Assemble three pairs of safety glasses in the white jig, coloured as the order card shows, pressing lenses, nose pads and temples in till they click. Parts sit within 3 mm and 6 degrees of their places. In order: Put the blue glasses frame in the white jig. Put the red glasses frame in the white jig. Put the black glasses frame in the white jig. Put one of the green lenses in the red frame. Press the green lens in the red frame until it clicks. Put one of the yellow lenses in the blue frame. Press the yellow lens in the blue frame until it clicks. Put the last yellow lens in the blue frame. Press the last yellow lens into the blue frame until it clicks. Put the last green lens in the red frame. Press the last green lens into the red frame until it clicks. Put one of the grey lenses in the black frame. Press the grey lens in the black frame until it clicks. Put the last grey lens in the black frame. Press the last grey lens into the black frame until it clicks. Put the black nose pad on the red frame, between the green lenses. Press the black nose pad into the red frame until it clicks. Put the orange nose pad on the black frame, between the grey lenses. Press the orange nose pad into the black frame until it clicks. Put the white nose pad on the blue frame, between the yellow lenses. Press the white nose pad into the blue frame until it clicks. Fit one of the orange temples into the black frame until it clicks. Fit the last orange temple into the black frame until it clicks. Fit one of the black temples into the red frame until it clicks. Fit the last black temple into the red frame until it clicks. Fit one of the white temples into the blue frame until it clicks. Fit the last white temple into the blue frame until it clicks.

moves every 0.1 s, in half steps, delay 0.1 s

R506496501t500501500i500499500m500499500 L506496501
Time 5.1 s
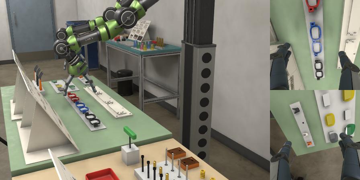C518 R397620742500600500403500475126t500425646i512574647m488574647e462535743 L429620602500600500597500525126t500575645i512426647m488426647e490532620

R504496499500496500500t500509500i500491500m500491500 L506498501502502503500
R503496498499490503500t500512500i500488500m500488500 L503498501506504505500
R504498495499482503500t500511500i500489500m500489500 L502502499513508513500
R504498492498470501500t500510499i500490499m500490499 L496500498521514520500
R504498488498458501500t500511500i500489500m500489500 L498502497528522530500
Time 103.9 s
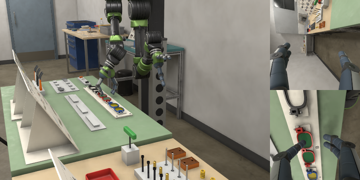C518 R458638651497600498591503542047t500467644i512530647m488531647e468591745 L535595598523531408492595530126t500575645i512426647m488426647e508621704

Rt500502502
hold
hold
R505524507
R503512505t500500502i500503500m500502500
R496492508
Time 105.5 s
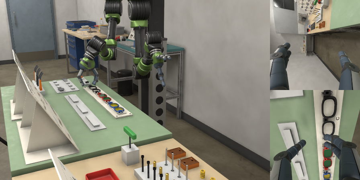C518 R427627665500600500590500544049t500466646i512533647m488533647e453600755 L535596597523531408492595530126t500575645i512426647m488426647e508621704

R374500560 L501498504
R374506560501498502500
R375512559
R380522555
R391526550
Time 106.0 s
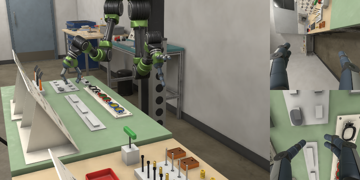C518 R398629679500600500589500545049t500466646i512533647m488533647e441604763 L535596597523531408492595530126t500575645i512426647m488426647e508621704

R418528539
R444526529
R471518518
hold
hold
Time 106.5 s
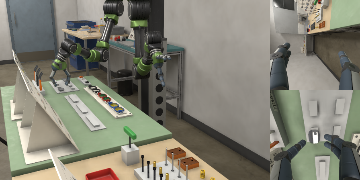C518 R383634685500600500589500545049t500466646i512533647m488533647e436605766 L535596597523531408492595530126t500575645i512426647m488426647e508621704

hold
R501498502
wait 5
R501506502
R502512499498502501500
R502524499500504500500
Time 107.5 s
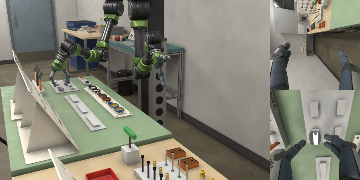C518 R383635685500600500589500545049t500466646i512533647m488533647e437605766 L535596597523531408492595530126t500575645i512426647m488426647e508621704

R503530501500506500500
R503528501
R501522502
R501512502
hold
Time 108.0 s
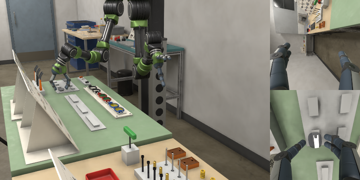C518 R383640684500600500590500543049t500466646i512533647m488533647e437605767 L535596597523531408492595530126t500575645i512426647m488426647e508621704

hold
Rt500505500i500495500m500496500
Rt500506500m500495500
Rt500506500i500495500m500495500
Rt500506500i500495500m500495500
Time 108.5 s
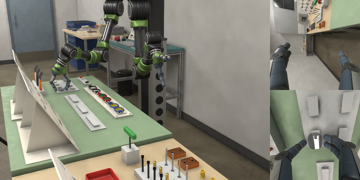C518 R383641684500600500590500543041t500471646i512529647m488529647e437605767 L535596597523531408492595530126t500575645i512426647m488426647e508621704

Rt500506500i500494500m500495500
Rt500506500i500495500m500495500
Rt500502500i500499500m500499500
Rt500505498i500497499m500497499
Rt500508497i500494498m500495498
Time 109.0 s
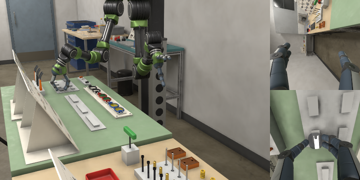C518 R383641684500600500590500543034t500475646i512526647m488526647e437605767 L535596597523531408492595530126t500575645i512426647m488426647e508621704

Rt500510497i500492498m500493498
Rt500509497i500492498
Rm500492498
hold
Ri500491498
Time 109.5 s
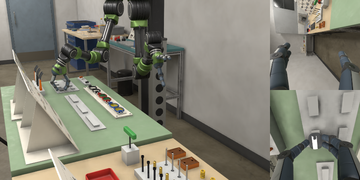C518 R383641684500600500590500543032t500476645i512525647m488525646e437605767 L535596597523531408492595530126t500575645i512426647m488426647e508621704

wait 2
R504490502
R508478502
R525462497
R547450494
R576448487
R598452484
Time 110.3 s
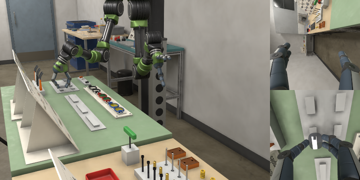C518 R388634684500600500590500543032t500476645i512525647m488525646e439605766 L535596597523531408492595530126t500575645i512426647m488426647e508621704

R617464480
R623472478
R628482478
R628490478
R629500477
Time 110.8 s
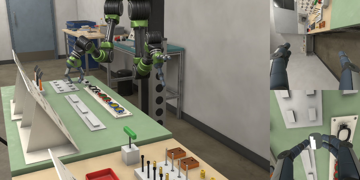C518 R412628679499600500590501543032t500476645i512525647m488525646e449606764 L535596597523531408492595530126t500575645i512426647m488426647e508621704

R626510479
R611522482
R594534484
R564536490
R538534496
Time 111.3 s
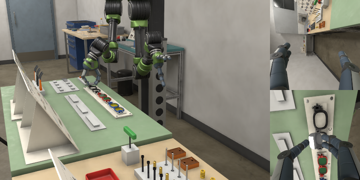C518 R434631675499600500590500543032t500476645i512525647m488525646e457606763 L535596597523531408492595530126t500575645i512426647m488426647e508621704

R517520500
R508510502
hold
hold
hold
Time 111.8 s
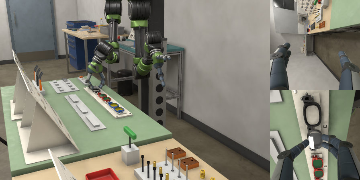C518 R439636674500600500590500543032t500476645i512525647m488525646e459607763 L535596597523531408492595530126t500575645i512426647m488426647e508621704

R499498503
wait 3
R500502500
R500506500
R497510499503498501500
R498510501t500506499i500493498m500494499
R498506501t500502500i500498500m500498500
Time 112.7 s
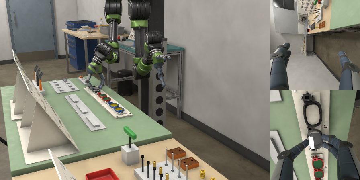C518 R439637673500600501590500543032t500476645i512525647m488525646e459606763 L535596597523531408492595530126t500575645i512426647m488426647e508621704

Rt500499500i500501500m500501500
R501500502t500498500i500502500m500502500
Rt500497500i500504500m500504500
Rt500496500i500504500m500504500
Rt500495500i500504500
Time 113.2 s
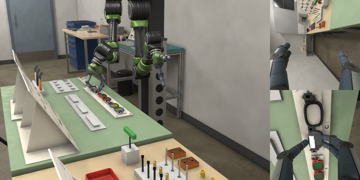C518 R439638673500600501590500544038t500473646i512528647m488528647e459606763 L535596597523531408492595530126t500575645i512426647m488426647e508621704

hold
hold
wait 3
R506496505
R514492510
R530490518497502499500
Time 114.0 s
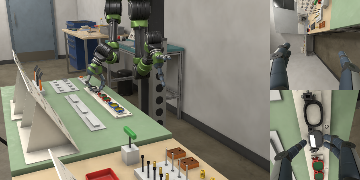C518 R439638673500600501590500544045t500468646i512531647m488530647e459607763 L535596597523531408492595530126t500575645i512426647m488426647e508621704

R542492522
R540502523
R531512517
R517522510
R509528506
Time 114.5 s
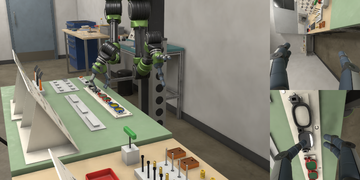C518 R446637677499600500590501543047t500467646i512531647m488530647e461609767 L535596597523531408492595530126t500575645i512426647m488426647e508621704

R505532504
R503534505i500500499
R503534505502498496500
Rt500502501
hold
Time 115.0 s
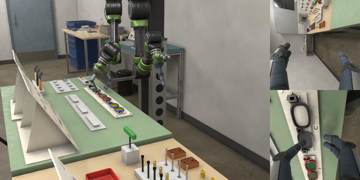C518 R446638677496600497590504542047t500467644i512531646m488530647e462609768 L535596598523531408492595530126t500575645i512426647m488426647e508621704

Rt500503502
hold
hold
R505522504t500503502
R503514505t500501502i500502500m500503500
R498496508
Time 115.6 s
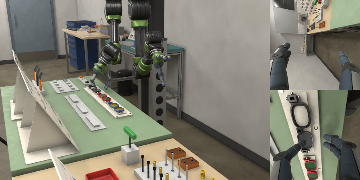C518 R446638677496600497590505543047t500466645i512531646m488531647e462609768 L535596598523531408492595530126t500575645i512426647m488426647e508621704

R490476517506500491500m500502500
R469460533
R449448552502502496500t500500499
R429454573501502497500t500499499
R415466585t500498499
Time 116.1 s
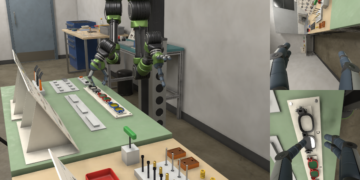C518 R439631684500600500591501542049t500467646i512533646m488533647e459611770 L535596597523531408492595530126t500575645i512426647m488426647e508621704

R408478592500504500500
R406484593
R406488593500504500500
R406490593
R405494595501504502500
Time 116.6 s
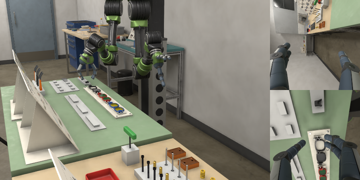C518 R421628701500600499592500540050t500466646i512533646m488533647e454615780 L535596597523531408492595530126t500575645i512426647m488426647e508621704

R405498595501504502500
R405500595501504502500
R405502595
R405504595500504500500
R406504593
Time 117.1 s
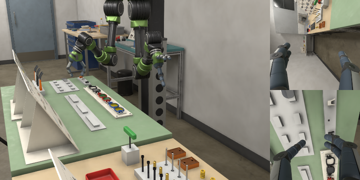C518 R401627720500600499592500538050t500466646i512533646m488533647e450618791 L535596597523531408492595530126t500575645i512426647m488426647e508621704

R406508593501504502500
R408512592501504502500
R412522587
R419528580
R438528562501502502500
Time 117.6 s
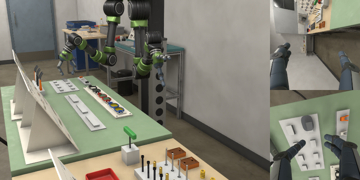C518 R379631740501600500593500536050t500466646i512533646m488533647e447619800 L535596597523531408492595530126t500575645i512426647m488426647e508621704

R457524544
R478514525
hold
hold
R501500502
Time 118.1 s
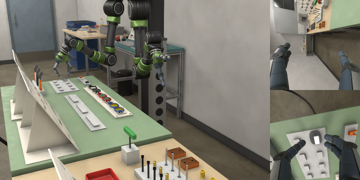C518 R374634746500600500594500535050t500466646i512533646m488533647e447619802 L535596597523531408492595530126t500575645i512426647m488426647e508621704

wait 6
R502506503500502500500
R502514503500504500500
R504524502500506500500
R504530502
R504528502
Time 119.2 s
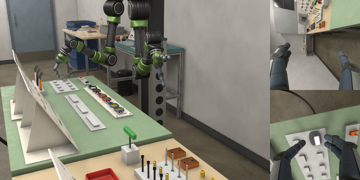C518 R374637746500600500594500533050t500466646i512533646m488533647e449620803 L535596597523531408492595530126t500575645i512426647m488426647e508621704

R501522502
R501514502
hold
hold
Rt500504500i500496501m500496500
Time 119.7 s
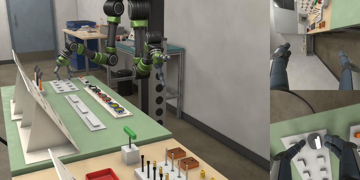C518 R374641746500600500595500532050t500466646i512533646m488533647e450620804 L535596597523531408492595530126t500575645i512426647m488426647e508621704

Rt500505500m500495500
Rt500505500i500495500m500495500
Rt500505500i500494500m500495500
Rt500505500i500494500m500495500
Rt500505500i500495500m500495500
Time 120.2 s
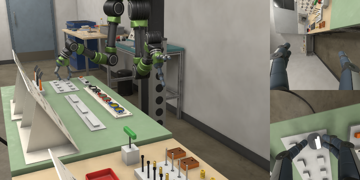C518 R374641746500600500595500532036t500473646i512526647m488526647e450620804 L535596597523531408492595530126t500575645i512426647m488426647e508621704

Rt500501500i500494500m500499500
Ri500494500
Rt500504499i500498499m500497499
Rt500508498i500497499m500494499
Rt500512497i500495498m500492498
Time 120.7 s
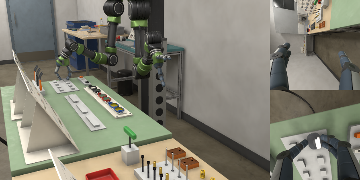C518 R374641746500600500595500532033t500474646i512523647m488525647e450620804 L535596597523531408492595530126t500575645i512426647m488426647e508621704

Rt500510497i500494498
Ri500493498
Rm500492498
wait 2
R503490501
R508480497
